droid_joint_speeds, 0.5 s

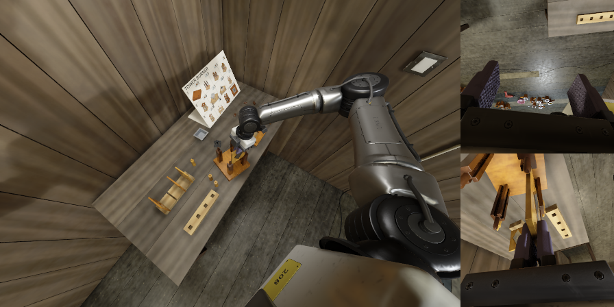R joints 78 63 -101 115 83 -62 145, 434 -279 1058, 0 22 -98, -100 5 1, 5. L joints 160 68 -127 115 123 -107 44, 352 380 1466, 0 0 -100, 0 -100 0, 94. Torso joints 523. Base. Head -40 63. Camera 208 -41 1652, 35 -29 -89, -65 -76 0

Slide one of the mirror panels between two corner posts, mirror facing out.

[-0.18, -0.11, -0.11, -0.19, -0.14, 0.23, -0.03, 1.00, 0.00, 0.00, 0.00, 0.00, 0.00, 0.00, 0.00, 0.00, 0.000, 0.000, 0.000, 0.000, 0.00, 0.00]
